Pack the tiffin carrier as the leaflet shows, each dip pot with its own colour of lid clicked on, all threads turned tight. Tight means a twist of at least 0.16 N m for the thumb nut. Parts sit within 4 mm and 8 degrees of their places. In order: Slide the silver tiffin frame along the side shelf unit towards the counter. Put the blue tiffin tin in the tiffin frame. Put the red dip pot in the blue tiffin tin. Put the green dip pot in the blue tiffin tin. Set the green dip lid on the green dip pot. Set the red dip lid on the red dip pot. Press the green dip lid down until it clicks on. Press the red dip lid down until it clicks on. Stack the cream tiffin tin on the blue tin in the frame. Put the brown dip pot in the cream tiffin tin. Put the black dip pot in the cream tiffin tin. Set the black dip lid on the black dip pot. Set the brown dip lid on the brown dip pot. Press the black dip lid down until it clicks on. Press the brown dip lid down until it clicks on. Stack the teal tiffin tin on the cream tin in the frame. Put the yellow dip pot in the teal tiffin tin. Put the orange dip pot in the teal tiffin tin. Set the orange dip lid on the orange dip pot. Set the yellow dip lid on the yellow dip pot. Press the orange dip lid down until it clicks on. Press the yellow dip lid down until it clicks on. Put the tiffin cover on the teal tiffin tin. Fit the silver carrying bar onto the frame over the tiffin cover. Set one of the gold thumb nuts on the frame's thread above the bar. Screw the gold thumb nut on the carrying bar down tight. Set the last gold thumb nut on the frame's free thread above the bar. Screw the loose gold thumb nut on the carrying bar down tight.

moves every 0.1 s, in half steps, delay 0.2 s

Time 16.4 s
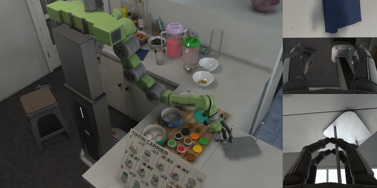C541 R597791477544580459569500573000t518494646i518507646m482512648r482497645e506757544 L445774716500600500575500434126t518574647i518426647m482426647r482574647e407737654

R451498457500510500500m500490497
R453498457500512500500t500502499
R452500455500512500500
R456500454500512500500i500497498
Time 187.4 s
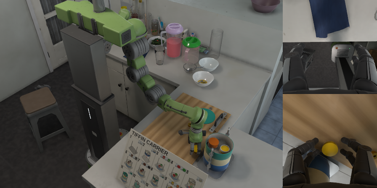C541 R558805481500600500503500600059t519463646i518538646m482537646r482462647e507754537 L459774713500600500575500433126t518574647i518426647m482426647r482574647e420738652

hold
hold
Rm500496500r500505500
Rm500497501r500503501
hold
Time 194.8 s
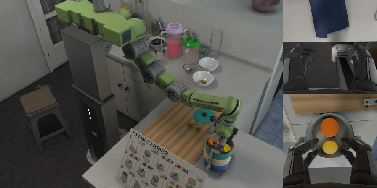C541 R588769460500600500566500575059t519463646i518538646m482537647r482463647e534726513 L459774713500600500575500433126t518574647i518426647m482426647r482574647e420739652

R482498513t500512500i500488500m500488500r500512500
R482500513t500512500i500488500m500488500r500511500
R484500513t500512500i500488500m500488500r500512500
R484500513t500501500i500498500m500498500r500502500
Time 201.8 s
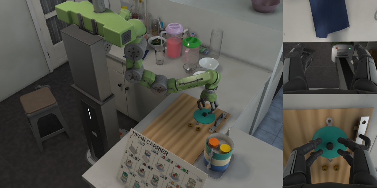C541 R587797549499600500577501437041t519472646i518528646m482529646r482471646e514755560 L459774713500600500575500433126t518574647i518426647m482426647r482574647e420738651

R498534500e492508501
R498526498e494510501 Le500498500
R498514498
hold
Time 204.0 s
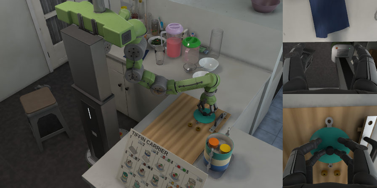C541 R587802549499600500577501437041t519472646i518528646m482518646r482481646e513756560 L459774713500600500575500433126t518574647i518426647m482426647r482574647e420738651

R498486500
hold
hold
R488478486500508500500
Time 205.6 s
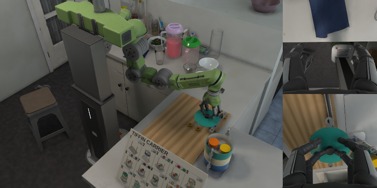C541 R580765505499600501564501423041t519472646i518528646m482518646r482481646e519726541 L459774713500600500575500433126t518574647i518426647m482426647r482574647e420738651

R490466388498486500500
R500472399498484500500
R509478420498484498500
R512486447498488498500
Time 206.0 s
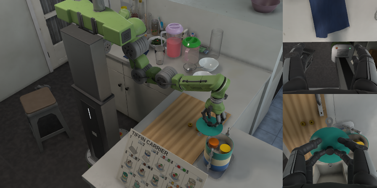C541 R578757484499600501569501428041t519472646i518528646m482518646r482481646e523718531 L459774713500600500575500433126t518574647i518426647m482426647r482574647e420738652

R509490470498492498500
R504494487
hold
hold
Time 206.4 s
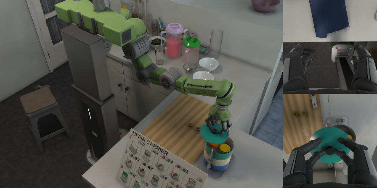C541 R581754471499600501575501434041t519472646i518528646m482518646r482481646e527713522 L459774713500600500575500433126t518574647i518426647m482426647r482574647e420738652

hold
hold
hold
R509498492500500498500e507492493 Le500502500
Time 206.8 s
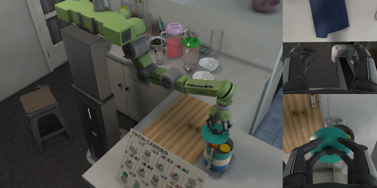C541 R581754471499600500575501434041t519472646i518528646m482518646r482481646e527713522 L459774713500600500575500433126t518574647i518426647m482426647r482574647e420738652

R520500483
R525500478
R525500478498500498500
R520498483
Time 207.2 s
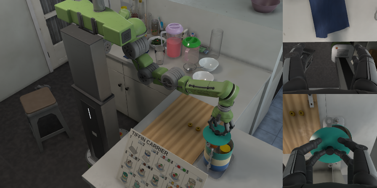C541 R584755469500600500575500434041t519472646i518528646m482518646r482481646e529712520 L459774713500600500575500433126t518574647i518426647m482426647r482574647e420738652

R512498488
R503500493
R498504498500500498500
R496508501
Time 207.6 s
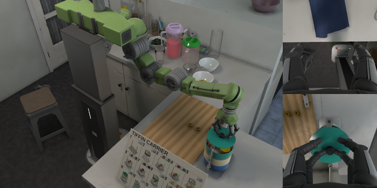C541 R588755465500600499575500434041t519472646i518528646m482518646r482481646e533710517 L459774713500600500575500433126t518574647i518426647m482426647r482574647e420738652

R496508501500500498500
R498504500
hold
hold
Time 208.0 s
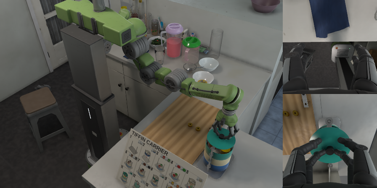C541 R588758465501600500575499434041t519472646i518528646m482518646r482481646e532713517 L459774713500600500575500433126t518574647i518426647m482426647r482574647e420738652

hold
hold
hold
R494496501
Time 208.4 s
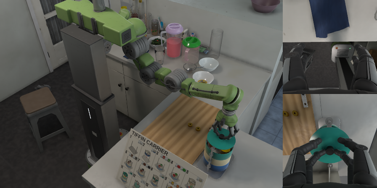C541 R588757466501600500575499434041t519472646i518528646m482518646r482481646e532713517 L459774713500600500575500433126t518574647i518426647m482426647r482574647e420738652

hold
hold
hold
R498502500
R498506500
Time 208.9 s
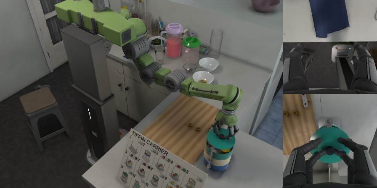C541 R588757466501600499575499434041t519472646i518528646m482518646r482481646e532713517 L459774713500600500575500433126t518574647i518426647m482426647r482574647e420738652

R498508500
R496508501
R496508501
R496506501
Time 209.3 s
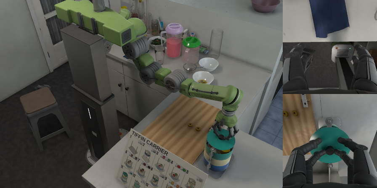C541 R588759466501600500575499434041t519472646i518528646m482518646r482481646e532714517 L459774713500600500575500433126t518574647i518426647m482426647r482574647e420738652

R498502500
hold
hold
hold
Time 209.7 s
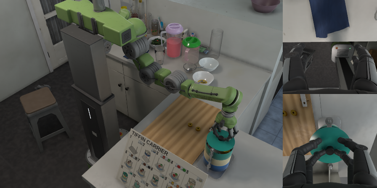C541 R588761466501600500575499434041t519472646i518528646m482518646r482481646e532715517 L459774713500600500575500433126t518574647i518426647m482426647r482574647e420738652

R496512501
R496526501
R496530501
R498518498
R496510501
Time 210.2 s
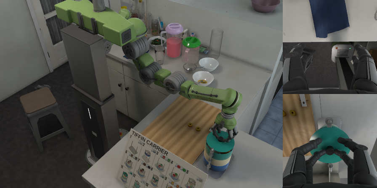C541 R588764466501600500575499434041t519472646i518528646m482518646r482481646e532717518 L459774713500600500575500433126t518574647i518426647m482426647r482574647e420738652

hold
hold
hold
Rm500508500r500492500
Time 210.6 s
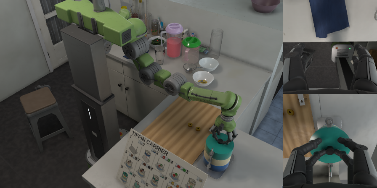C541 R588767466501600500575499434041t519472646i518528646m482518646r482481646e532719518 L459774713500600500575500433126t518574647i518426647m482426647r482574647e420738652

Rm500506499r500493499
hold
Rm500508500r500492500
R498500500m500509501r500493501
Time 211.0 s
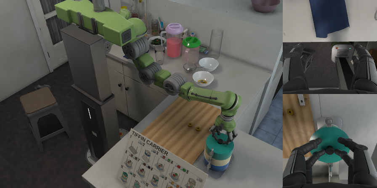C541 R588766466501600499575499434041t519472646i518528646m482523645r482476645e532719518 L459774713500600500575500433126t518574647i518426647m482426647r482574647e420738652

Rm500507501
hold
hold
R496498501
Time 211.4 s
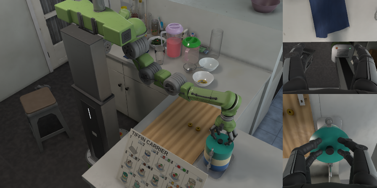C541 R588767466501600499575499434041t519472646i518528646m482531646r482469646e532719518 L459774713500600500575500433126t518574647i518426647m482426647r482574647e420738652

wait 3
R498476500t500505500i500496500m500496500r500504500
R497452505
R494434525500502500500i500496500r500504500
R492434552i500497500m500496500r500504500
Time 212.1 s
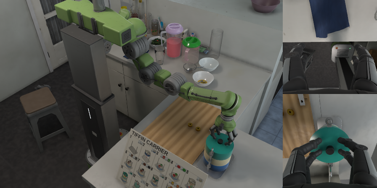C541 R588764466501600499575499434037t519474646i518527646m482530646r482470646e532716518 L459774713500600500575500433126t518574647i518426647m482426647r482574647e420738652

R495450582500502500500m500496500r500504500
R500478603502502502500r500504500
R508512612t500503500i500497500
R517538609503500504500t500507498i500490497m500492498r500508498
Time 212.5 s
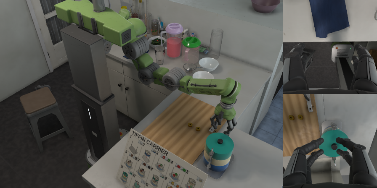C541 R587753478502600499574498433031t519477646i518523646m482525646r482475646e529715527 L458774713500600500575500433126t518574647i518426647m482426647r482574647e420738652

R524560599503498504500t500501500i500499500m500500501r500501500
R527570595t500497501i500503501m500500501
R529574591502496502500
R528574589r500498501
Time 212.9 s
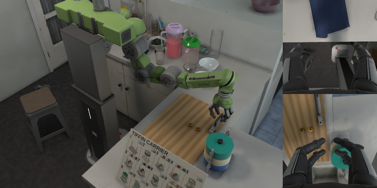C541 R591761499500600499575499434022t519481646i518518645m482522646r482480645e529725538 L459774713500600500575500433126t518574647i518426647m482426647r482574647e420738652

R528574587i500501500
R528574585502498500500
R526564573500496498500
R519552558
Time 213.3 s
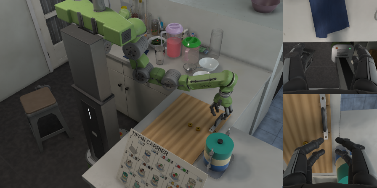C541 R597775515499600500576501435030t519477647i518523647m482523647r482477646e530734545 L459774713500600500575500433126t518574647i518426647m482426647r482574647e420738652

R512532539
R505518521
R501506508
hold
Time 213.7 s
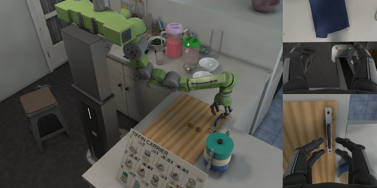C541 R602787528499600499577500436030t519477647i518523647m482523647r482477647e530742550 L459774713500600500575500433126t518574647i518426647m482426647r482574647e420738651

hold
hold
R498518500
R498536502
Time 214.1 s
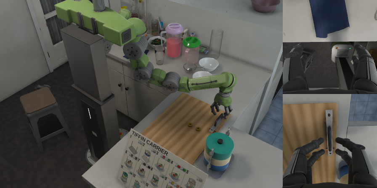C541 R602788529500600500577500436030t519477647i518523647m482523647r482477647e530743551 L459774713500600500575500433126t518574647i518426647m482426647r482574647e420738651

R498538502502498500500
R498528500
R496514499
hold
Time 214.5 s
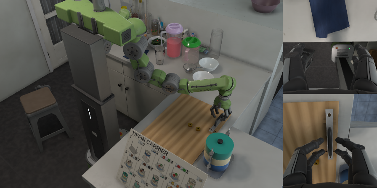C541 R602795529500600500577501437030t519477647i518523647m482523647r482477647e530746551 L459774713500600500575500433126t518574647i518426647m482426647r482574647e420738651

hold
hold
Rt500504500i500497500m500497500r500503500
Rt500506500i500495500m500495500r500505500
Rt500506500m500495500r500505500
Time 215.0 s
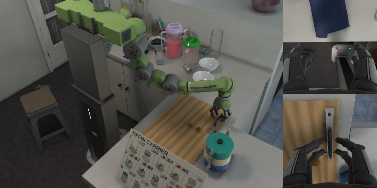C541 R602795529500600500577500437030t519477647i518523647m482523647r482477647e530747551 L459774713500600500575500433126t518574647i518426647m482426647r482574647e420738651

Rt500506500i500495500m500495500r500505500
Rt500506500i500495500m500495500r500505500
Rt500506500i500495500m500495500r500505500
Rt500506500i500495500m500495500r500505500
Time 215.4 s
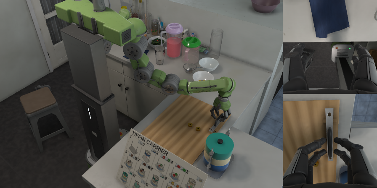C541 R602795529500600500577500437017t519484647i518517647m482518647r482483647e530747551 L459774713500600500575500433126t518574647i518426647m482426647r482574647e420738651

Rt500506500i500495500m500495500r500505500
Rt500501499i500499500m500494500r500505500
Rm500499500r500505500
Rt500509496i500491496m500491496r500508496
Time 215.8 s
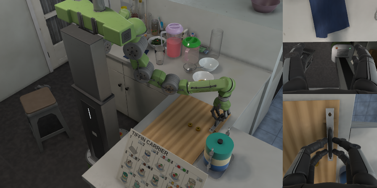C541 R602795529500600500577500437009t519489648i518514647m482514647r482487647e530747551 L459774713500600500575500433126t518574647i518426647m482426647r482574647e420738651

R497496496500502500500t500519492i500477489m500478489r500521489
R491476481500506500500t500526486i500465480m500466479r500532480
R482452460500512500500t500527485i500462477m500463477r500534478
R472424440500520500500
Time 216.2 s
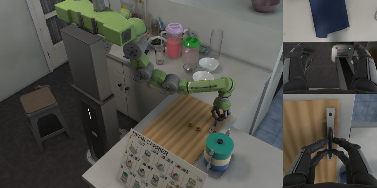C541 R602794528500600500576501435006t519492646i518513647m482512647r482490646e530746550 L459774713500600500575500433126t518574647i518426647m482426647r482574647e420738651

R466406426500524500500i500463477
R463396419500526500500t500525485
R462398415500526500500
R464398413500522502500
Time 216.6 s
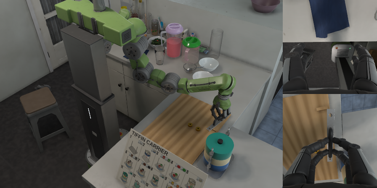C541 R596777514500600500565500424005t519492646i518513646m482511646r482490646e529738544 L459774713500600500575500433126t518574647i518426647m482426647r482574647e420738651

R467400410500516502500
R470410403498502500500
R473422397498486500500
R478438398498472500500
